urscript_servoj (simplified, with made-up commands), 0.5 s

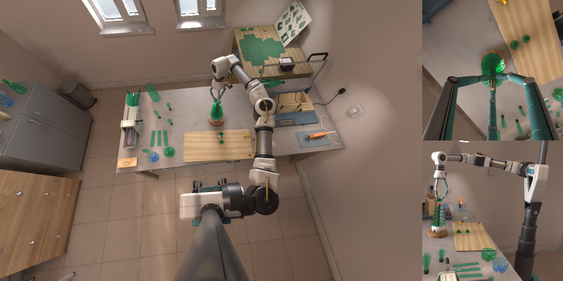R joints 98 16 -103 43 -77 88 83, 711 -99 287, 0 0 -100, -53 85 0, 17, tips 0 -15 198, 14 8 199, -12 7 199. Torso joints 414. Base. Camera 46 -10 1154, 37 -2 -93, -7 -100 0
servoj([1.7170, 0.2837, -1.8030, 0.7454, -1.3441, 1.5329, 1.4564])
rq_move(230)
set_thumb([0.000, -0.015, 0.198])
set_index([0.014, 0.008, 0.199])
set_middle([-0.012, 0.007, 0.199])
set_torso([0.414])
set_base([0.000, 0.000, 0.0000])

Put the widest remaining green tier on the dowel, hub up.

servoj([1.6819, 0.2887, -1.8082, 0.7566, -1.3562, 1.4942, 1.4628])
rq_move(250)
set_thumb([0.000, -0.014, 0.198])
set_index([0.012, 0.007, 0.198])
set_middle([-0.011, 0.007, 0.199])
set_base([0.000, 0.000, 0.0001])
